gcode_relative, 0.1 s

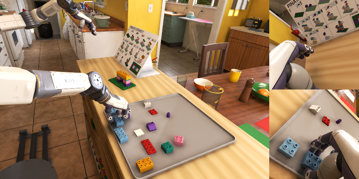R 400 -512 26, 0 0 -100, 94 -33 0, 34, tips 15 22 124, 24 71 125, 6 71 126, -10 40 66, -21 39 59. L 624 32 248, 0 0 -100, -100 0 0, 96, tips 15 12 123, 21 -106 124, 4 -106 125, -13 -107 122, -28 -104 102. Camera 29 -944 495, 64 59 -50, 69 -72 4

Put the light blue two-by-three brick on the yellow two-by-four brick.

T1 G91 G1 X0.0 Y0.0 Z0.0 A0.0 B0.0 C0.0 S26.7
T1 M100 (thumb) 0.1 2.5 0.0
T1 M100 (index) 0.0 -3.5 0.0
T1 M100 (middle) 0.0 -4.5 0.0
